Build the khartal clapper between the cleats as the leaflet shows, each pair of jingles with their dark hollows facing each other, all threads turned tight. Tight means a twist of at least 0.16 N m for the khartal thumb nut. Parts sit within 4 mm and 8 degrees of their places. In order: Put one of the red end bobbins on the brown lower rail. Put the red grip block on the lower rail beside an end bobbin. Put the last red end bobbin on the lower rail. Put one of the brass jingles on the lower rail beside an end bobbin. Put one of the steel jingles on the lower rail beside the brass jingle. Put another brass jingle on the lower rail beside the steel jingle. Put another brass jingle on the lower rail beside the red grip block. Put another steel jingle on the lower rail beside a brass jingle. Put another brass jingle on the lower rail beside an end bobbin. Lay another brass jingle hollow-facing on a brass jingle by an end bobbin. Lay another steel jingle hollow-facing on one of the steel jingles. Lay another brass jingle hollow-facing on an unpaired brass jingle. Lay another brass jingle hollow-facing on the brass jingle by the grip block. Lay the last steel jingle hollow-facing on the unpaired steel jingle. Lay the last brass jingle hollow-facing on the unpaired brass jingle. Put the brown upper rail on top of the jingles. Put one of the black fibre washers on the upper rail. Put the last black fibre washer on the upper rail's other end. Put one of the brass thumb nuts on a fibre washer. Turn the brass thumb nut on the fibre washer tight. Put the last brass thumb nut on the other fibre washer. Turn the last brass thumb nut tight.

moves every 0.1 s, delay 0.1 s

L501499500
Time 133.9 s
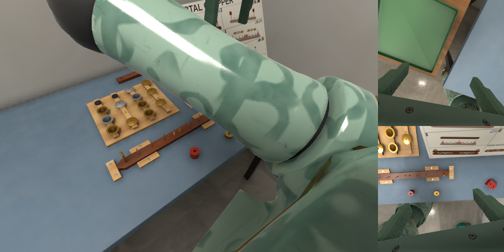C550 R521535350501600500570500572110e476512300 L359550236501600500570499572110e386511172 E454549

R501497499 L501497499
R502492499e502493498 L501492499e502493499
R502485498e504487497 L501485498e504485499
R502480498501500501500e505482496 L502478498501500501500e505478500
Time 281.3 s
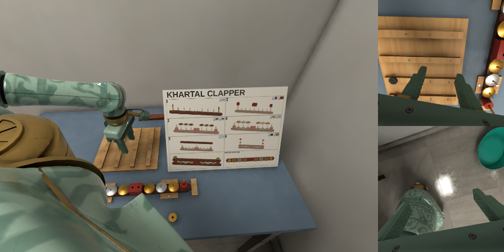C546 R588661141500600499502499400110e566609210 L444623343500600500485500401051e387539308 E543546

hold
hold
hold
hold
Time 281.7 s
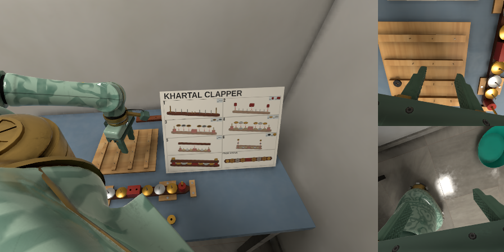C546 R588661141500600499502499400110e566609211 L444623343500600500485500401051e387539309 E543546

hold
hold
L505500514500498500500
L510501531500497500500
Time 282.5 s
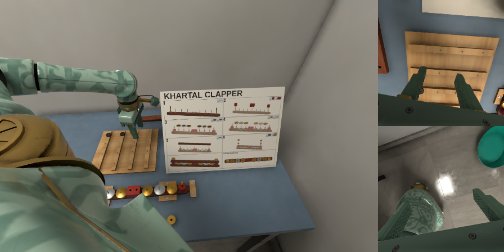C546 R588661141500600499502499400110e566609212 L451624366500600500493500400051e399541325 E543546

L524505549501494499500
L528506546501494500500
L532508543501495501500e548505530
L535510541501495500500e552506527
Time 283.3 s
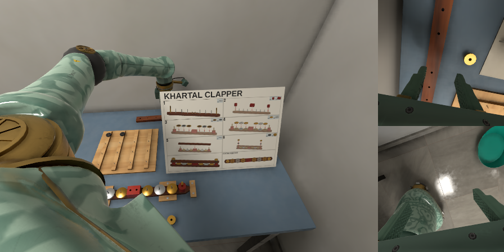C546 R588661141500600499502499400110e566609211 L476633401500600499508499400051e441549345 E543546

L507514508
hold
hold
L499500500501500500500
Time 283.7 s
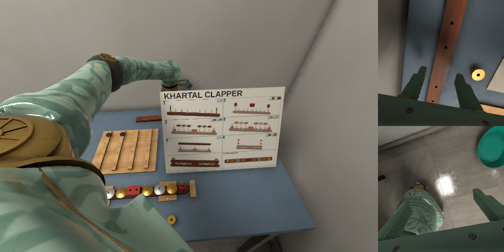C546 R588661141500600499502499400110e566609211 L479637403500600499510499400051e446552346 E543546

hold
L500501500
L501507500
L501514500
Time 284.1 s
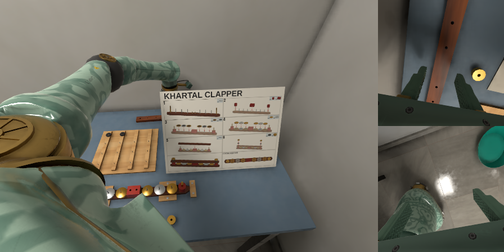C546 R588661141500600499502499400110e566609212 L479638403500600500510500400051e447553346 E543546

L501517500500499500500
L501515500
L499509499
hold
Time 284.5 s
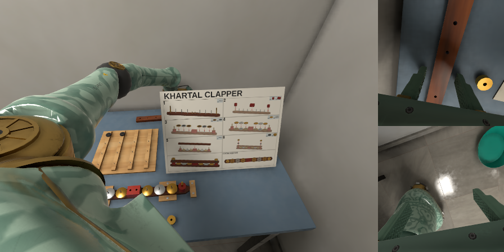C546 R588661141500600499502499400110e566609211 L479645403500600500510500401051e450558345 E543546

hold
L500499500
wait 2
L501499500
hold
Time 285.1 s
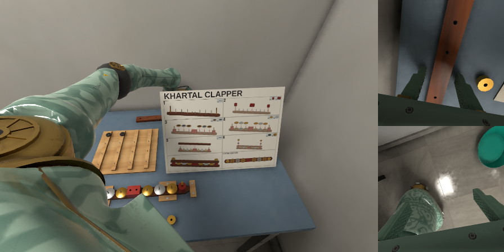C546 R588661141500600499502499400110e566609211 L479644403500600500511500401051e450558345 E543546

L501499500
hold
hold
L500500500
L500500500500500500460
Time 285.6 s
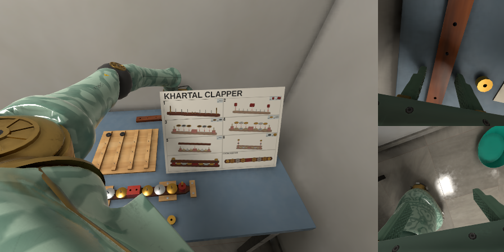C546 R588661141500600499502499400110e566609211 L479644403500600500511500401051e450558345 E543546

L500500500500500500460
L500499500500500500460
hold
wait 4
L499487500
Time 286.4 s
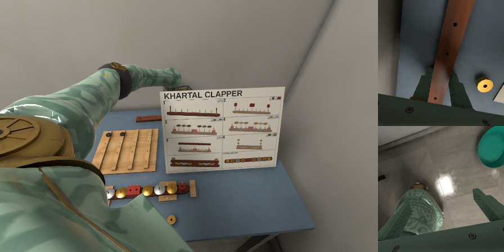C546 R588661141500600499502499400110e566609211 L479644403500600500510500401029e451558345 E543546

L499473499
L499465499
L498463498500500500500
L490467494
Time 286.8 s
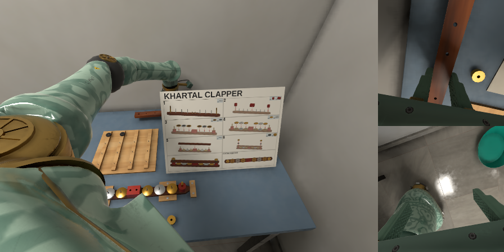C546 R588661141500600499502499400110e566609211 L479633403500600501511501401029e443550346 E543546

L478473489e466480495
L465483484
L456492479
L452497477
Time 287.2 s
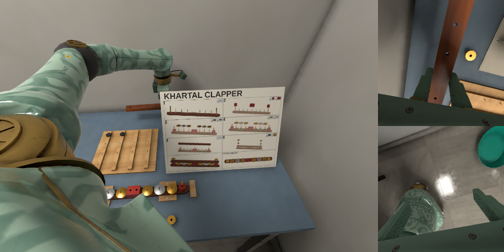C546 R588661141500600499502499400110e566609211 L468623398500600501510501401029e425543342 E543546

L454498478
L460498481
L469498485
L483499491
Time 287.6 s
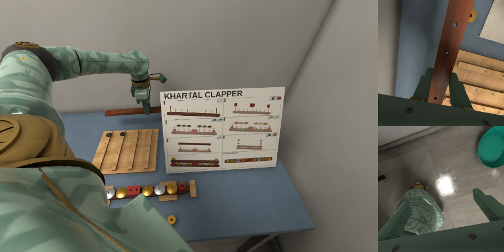C546 R588661141500600499502499400110e566609212 L450622389500600501510501401029e409542333 E543546

L494499497
hold
hold
B499500501
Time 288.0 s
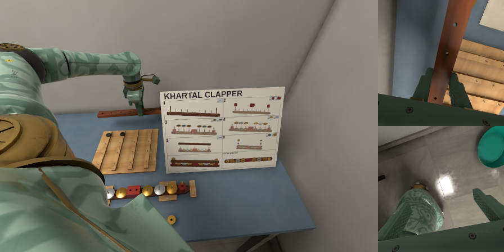C546 R588661141500600499502499400110e566609211 L447622388500600500510500401029e408542332 E543546

B491500510
B477499527
B463498544
B454497555
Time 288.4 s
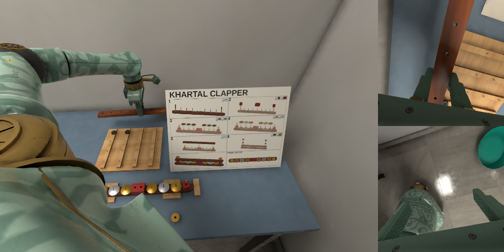C546 R588661141499600499502499400110e564609210 L447623388499600500510500401029e403542328 E543546

B451496558
B456496553
B465498542
B479499524
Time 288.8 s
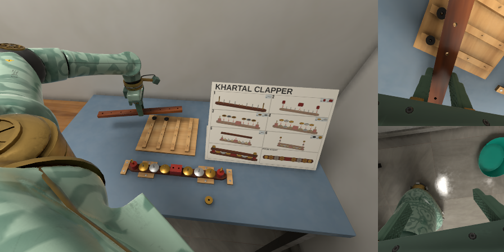C546 R588661142500600499502499400110e566609212 L447622388500600500510500401029e406542331 E543546

hold
hold
hold
hold
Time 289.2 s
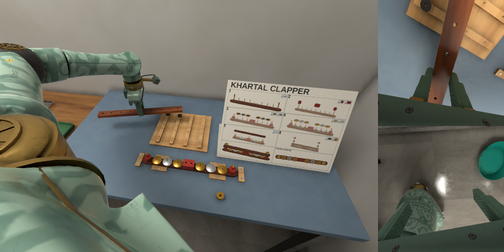C546 R588661141500600499502499400110e565609211 L447622388500600500510500401029e408542332 E543546

hold
hold
hold
L510499487500502500500
